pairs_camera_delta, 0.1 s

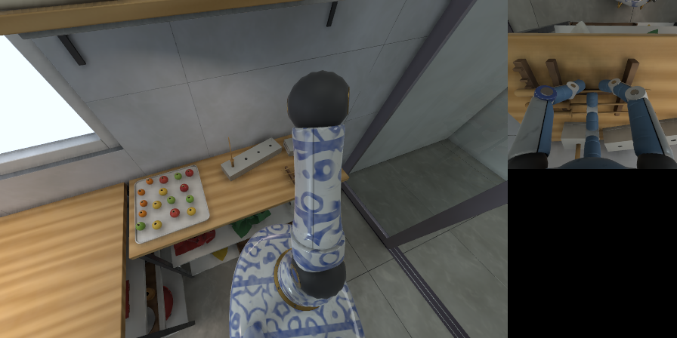R 225 24 812, -8 48 87, -99 -17 0, 17, tips 0 -21 147, 18 10 147, -6 4 146. Base. Camera 698, 0 -58 -81

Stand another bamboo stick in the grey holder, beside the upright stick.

grip=-16 thumb thumb_x=+0 thumb_y=+0 thumb_z=+0 index index_x=-5 index_y=-2 index_z=-1 middle middle_x=+5 middle_y=-3 middle_z=-3 | base forward=+0 left=+0 turn_left=+0.0
